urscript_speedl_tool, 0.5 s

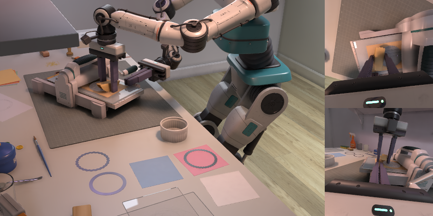R -115 622 1381, -64 3 -77, -77 0 64, 4. L -184 622 1333, 0 100 -1, -81 0 59, 41. Camera 698, 1 47 88, 100 -1 0

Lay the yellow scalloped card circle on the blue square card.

speedl(in_tool([0.000, 0.000, 0.000, 0.00, 0.00, 0.00]), a=5) # right
rq_move(241) # right
speedl(in_tool([0.003, -0.015, -0.006, 0.00, 0.00, 0.00]), a=5) # left
rq_move(174) # left
